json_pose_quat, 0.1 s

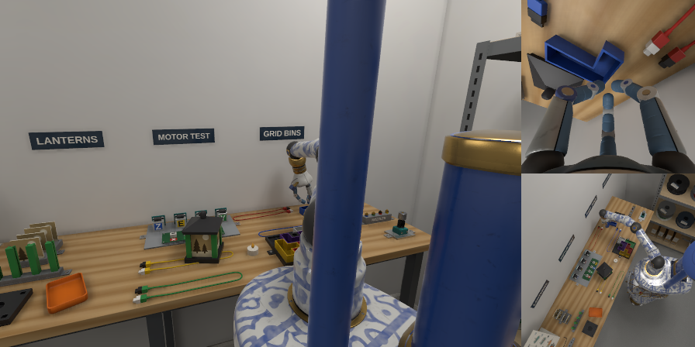R 550 -461 59, -6 -29 -96, 98 -22 1, 12, tips 0 -14 146, 12 7 147, -12 7 146. Base. Camera -225 383 478, 78 -58 -25, -60 -80 0
{"arm": {"position": [0.550, -0.461, 0.059], "rotation": [0.096, 0.772, 0.618, -0.115], "gripper": 0.012, "thumb": [0.000, -0.014, 0.146], "index": [0.012, 0.007, 0.147], "middle": [-0.012, 0.007, 0.146]}, "base": [0.000, 0.000, 0.000]}

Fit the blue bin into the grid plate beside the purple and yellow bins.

{"arm": {"position": [0.550, -0.461, 0.046], "rotation": [0.097, 0.772, 0.618, -0.114], "thumb": [0.000, -0.014, 0.147]}}
